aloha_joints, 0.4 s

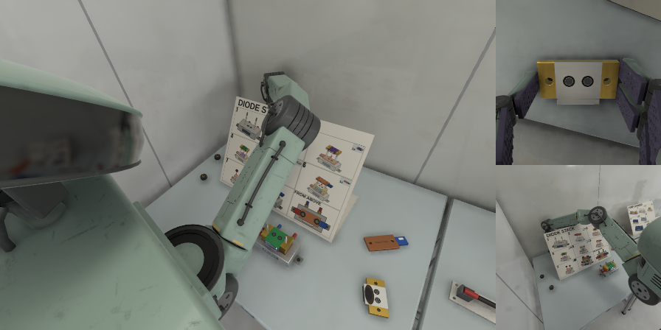R joints -3 121 -127 65 -43 79 -155, 766 303 20, -7 -3 -100, -44 90 0, 75. Torso joints 602. Base. Camera 213 -221 612, 45 59 -67, 72 -68 -11
[-0.058, 2.119, -2.216, 1.136, -0.748, 1.387, -2.700, 0.63, 0.602, 0.000, 0.000, 0.000]

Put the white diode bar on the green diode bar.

[0.008, 2.111, -1.953, 1.083, -0.905, 1.569, -2.644, 0.56, 0.603, 0.000, 0.000, 0.000]
